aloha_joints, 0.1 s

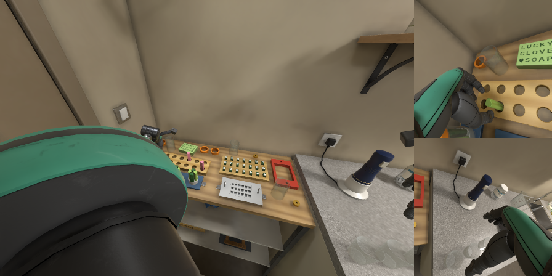R joints 83 36 -75 96 -126 81 -122, 561 -93 300, 0 0 -100, 100 0 0, 96, tips 15 -12 123, 21 106 124, 4 106 125, -13 107 122, -28 104 102. L joints -14 31 53 92 16 -72 25, 242 719 95, 0 0 -100, -36 -93 0, 24, tips 15 -20 125, 15 -74 126, 6 -43 74, -10 -40 66, -21 -39 59. Torso joints 414. Base. Head 51 34. Camera 58 68 611, 52 64 -57, 78 -63 -1
[-0.248, 0.539, 0.926, 1.607, 0.274, -1.259, 0.440, 0.25, 0.015, -0.020, 0.125, 0.015, -0.074, 0.126, 0.006, -0.043, 0.074, -0.010, -0.040, 0.066, -0.021, -0.039, 0.059, 1.454, 0.622, -1.316, 1.670, -2.202, 1.416, -2.126, 1.00, 0.015, -0.012, 0.123, 0.021, 0.106, 0.124, 0.004, 0.106, 0.125, -0.013, 0.107, 0.122, -0.028, 0.104, 0.102, 0.414, 0.000, 0.000, 0.000, 0.888, 0.599]

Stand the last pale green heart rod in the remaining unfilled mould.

[-0.246, 0.528, 0.916, 1.593, 0.261, -1.236, 0.446, 0.16, 0.015, -0.025, 0.125, 0.015, -0.068, 0.126, 0.006, -0.043, 0.074, -0.010, -0.041, 0.066, -0.021, -0.039, 0.059, 1.454, 0.623, -1.315, 1.671, -2.202, 1.416, -2.125, 1.00, 0.015, -0.012, 0.123, 0.021, 0.106, 0.124, 0.004, 0.106, 0.125, -0.013, 0.107, 0.122, -0.028, 0.104, 0.102, 0.414, 0.000, 0.000, 0.000, 0.886, 0.600]
